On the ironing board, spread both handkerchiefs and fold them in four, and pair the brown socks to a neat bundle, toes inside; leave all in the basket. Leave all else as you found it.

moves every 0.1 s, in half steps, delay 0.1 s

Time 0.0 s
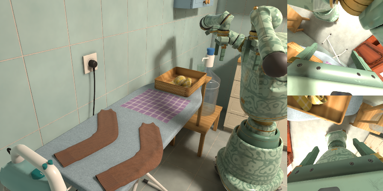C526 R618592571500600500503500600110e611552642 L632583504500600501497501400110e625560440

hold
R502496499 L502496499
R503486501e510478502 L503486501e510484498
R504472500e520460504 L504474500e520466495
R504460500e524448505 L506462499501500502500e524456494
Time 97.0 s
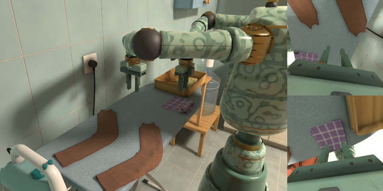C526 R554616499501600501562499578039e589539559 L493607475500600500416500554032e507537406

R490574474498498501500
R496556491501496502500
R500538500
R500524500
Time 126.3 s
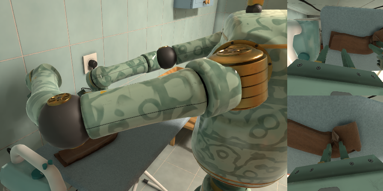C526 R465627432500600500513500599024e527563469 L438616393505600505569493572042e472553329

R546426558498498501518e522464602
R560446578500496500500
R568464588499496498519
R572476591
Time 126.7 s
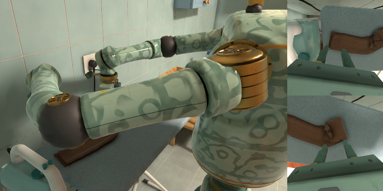C526 R473612443499600500511500599051e531556488 L438616393505600505569493572042e472553329

R570480587499498498500
R555484569
R539488548501498497500
R524492529
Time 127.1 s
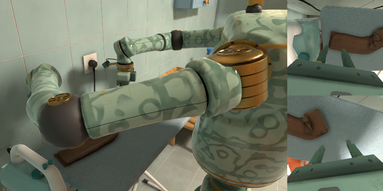C526 R486608460499600500509500600070e543553507 L438616393505600505569493572042e472553329

R514496516
hold
hold
hold
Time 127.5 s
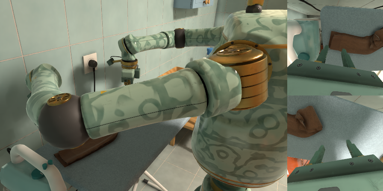C526 R489607465500600500509500600070e546552511 L438616393505600505569493572042e472553329

R530496537 L501532497502496499504
R557494573 L500564496504494498500e505526502
R563494581 L503578497503494497500
R550494563e563502542 L502572499503494497500
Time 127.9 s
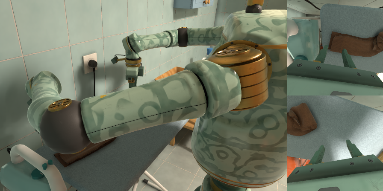C526 R495606472500600500509500600070e553552517 L438623393506600506568491573046e473556330

R527496536 L499560498504496498500
L497544499
L499524498
L502512499500502500485
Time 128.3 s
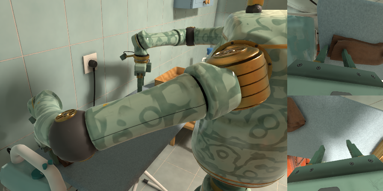C526 R501606481500600500509500600070e562552522 L438636392508599508565489575046e474562331

R500500500 L506514504502504499500
L515512513504506498484
L516512517504506498500
L517510519501506497492
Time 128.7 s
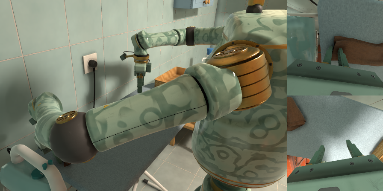C526 R501606480500600500509500600070e561552522 L438637392507599508567490573016e474563331

L519510518501506497492
L515510513502504499494
hold
hold
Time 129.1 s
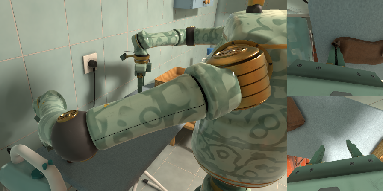C526 R501606481500600500509500600070e561552522 L440636395507599508570489571004e474563332

hold
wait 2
R499500503
hold
hold
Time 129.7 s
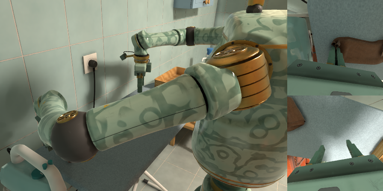C526 R501606481500600500509500600070e561552522 L441636395507599509570489571004e474563332

hold
L514486511499492498500
L522460521497484497500
L524434524496480500500
L529420524496480500500
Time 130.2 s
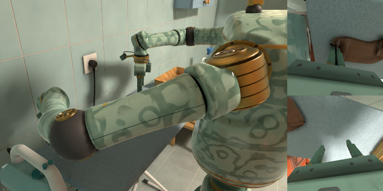C526 R501606481500600500509500600070e562552522 L443633397507599508565489575004e474561332

L531420530497480499500
L534426537497480497500
L538436551495480498500
L542448560496480500500e488460547
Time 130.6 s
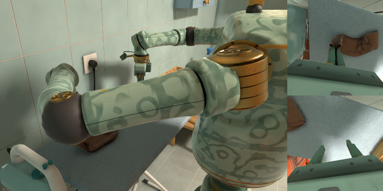C526 R501606481500600500509500600070e562552522 L449617404505600507553491584004e471553334

L544462568496478500500
L545476574497478499500
L544496577498478501500
L536514576496480502500
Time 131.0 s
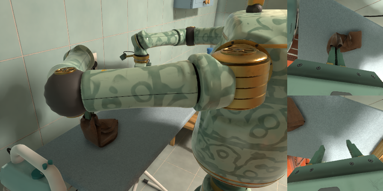C526 R501606481500600500509500600070e561552522 L457608419504600504540494592004e469546346

L527538569496480502500
L518560560498478501500
L511570548499478503500
L505568540497478503500
